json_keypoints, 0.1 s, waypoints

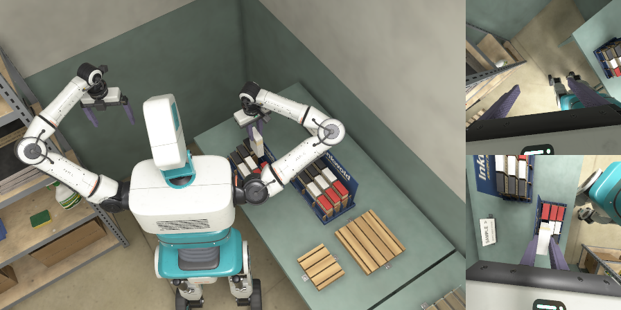R 333 -250 288, 2 -3 -100, -46 89 -4, 27. L 347 269 411, 0 0 -100, 0 -100 0, 128. Base. Camera -654 -259 1716, 53 6 -84, -2 -100 -8
{"right": {"points": [330.3, -245.8, 407.7, 343.4, -270.9, 288.8, 321.8, -229.0, 286.9]}, "left": {"points": [346.9, 269.4, 531.4, 346.8, 195.3, 411.5, 347.0, 343.3, 411.4]}, "base": [0.0, 0.0, 0.000]}

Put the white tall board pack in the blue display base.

{"right": {"points": [330.3, -246.3, 394.8, 337.3, -259.0, 275.2, 327.9, -240.9, 274.5]}, "left": {"points": [346.4, 269.9, 531.7, 346.4, 195.9, 411.7, 346.5, 343.9, 411.7]}}
